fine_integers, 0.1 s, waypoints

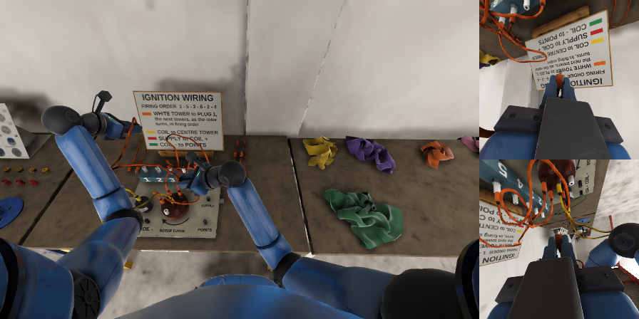R 432 196 268, 24 78 -58, -96 27 -3, 13. L 615 388 352, 65 -29 -70, 53 83 15, 13. Base. Head 0 52. Camera 105 2 815, 62 0 -79, 0 -100 0
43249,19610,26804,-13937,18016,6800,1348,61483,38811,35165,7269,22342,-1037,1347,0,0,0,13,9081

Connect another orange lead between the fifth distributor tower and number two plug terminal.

43249,19610,16804,-13876,18007,6844,0,61480,40811,24165,5514,22764,-1715,39,5,30,-2,85,9097
